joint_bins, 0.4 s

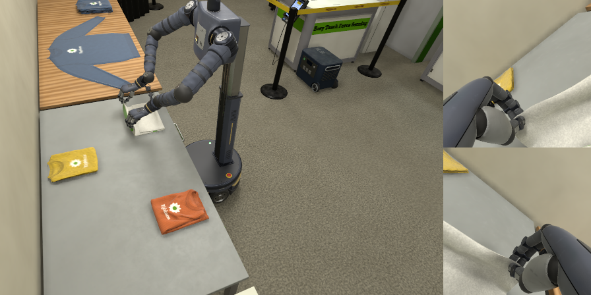R joints 50 34 -100 89 -17 -58 108, 566 -145 873, 37 -1 -93, 93 -1 37, 0, tips 17 45 121, 21 60 126, 4 59 126, -12 52 122, -27 54 109. L joints 61 24 -116 86 -10 -63 118, 570 93 874, 37 0 -93, -93 1 -37, 0, tips 16 -45 121, 18 -60 126, 4 -59 125, -12 -53 122, -28 -55 110. Torso joints 866. Base. Camera 718 1495 2026, -34 -63 -69, -91 40 8

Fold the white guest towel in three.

115 133 127 140 86 107 145 0 128 128 128 128 126 128 128 128 128 128 128 128 128 128 128 120 131 121 141 94 99 145 0 128 128 128 128 129 127 128 128 128 128 129 128 128 129 128 128 128 128 128
